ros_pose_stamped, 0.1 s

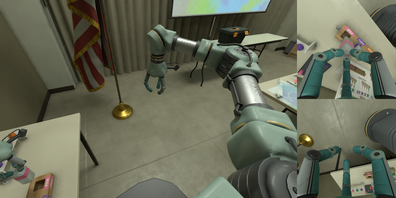R 532 -353 352, 0 0 -100, -54 84 0, 35, tips 0 -26 146, 22 13 146, -22 13 146. L 534 276 218, -1 0 -100, -48 -88 0, 16, tips 0 17 145, 14 -8 145, -14 -7 145. Base. Camera 101 -45 731, 66 -40 -64, -52 -86 0
right_pose: {position: {x: 0.5323, y: -0.3530, z: 0.3524}, orientation: {x: 0.280, y: -0.960, z: 0.001, w: 0.001}}
right_gripper: {position: 0.0354}
right_thumb: {thumb_x: 0.0000, thumb_y: -0.0262, thumb_z: 0.1461}
right_index: {index_x: 0.0223, index_y: 0.0129, index_z: 0.1463}
right_middle: {middle_x: -0.0219, middle_y: 0.0126, middle_z: 0.1460}
left_pose: {position: {x: 0.5340, y: 0.2758, z: 0.2178}, orientation: {x: -0.969, y: 0.249, z: 0.004, w: 0.001}}
left_gripper: {position: 0.0163}
left_thumb: {thumb_x: 0.0000, thumb_y: 0.0174, thumb_z: 0.1451}
left_index: {index_x: 0.0136, index_y: -0.0075, index_z: 0.1447}
left_middle: {middle_x: -0.0135, middle_y: -0.0073, middle_z: 0.1446}
base: {forward: 0.0000, left: 0.0000, turn_left: 0.000}

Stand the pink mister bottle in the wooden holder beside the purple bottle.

right_pose: {position: {x: 0.5324, y: -0.3524, z: 0.3535}, orientation: {x: 0.280, y: -0.960, z: 0.002, w: 0.001}}
right_index: {index_x: 0.0230, index_y: 0.0133, index_z: 0.1463}
right_middle: {middle_x: -0.0226, middle_y: 0.0130, middle_z: 0.1460}
left_pose: {position: {x: 0.5344, y: 0.2763, z: 0.1625}, orientation: {x: -0.961, y: 0.278, z: 0.000, w: 0.000}}
left_gripper: {position: 0.0017}
left_thumb: {thumb_x: 0.0000, thumb_y: 0.0109, thumb_z: 0.1422}
left_index: {index_x: 0.0049, index_y: -0.0036, index_z: 0.1409}
left_middle: {middle_x: -0.0053, middle_y: -0.0026, middle_z: 0.1400}
base: {forward: 0.0000, left: -0.0002, turn_left: 0.000}
